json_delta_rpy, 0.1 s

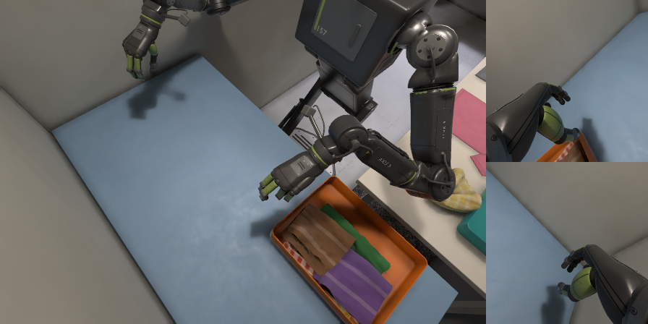R 540 -333 216, 15 4 -99, 96 24 15, 29, tips 15 25 124, 24 69 126, 6 69 125, -10 40 66, -22 39 60. L 486 196 198, 18 -3 -98, -97 18 -18, 60, tips 15 -9 124, 24 -84 125, 6 -85 125, -10 -40 66, -21 -39 59. Base. Camera 745 315 830, -34 -32 -88, -76 65 5

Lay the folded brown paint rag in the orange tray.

{"right": {"position": {"x": 0.0, "y": -0.3, "z": -0.1}}, "left": {"position": {"x": 6.0, "y": -15.7, "z": 1.5}, "rotation": {"roll": 0.1, "pitch": 0.4, "yaw": -0.8}}}
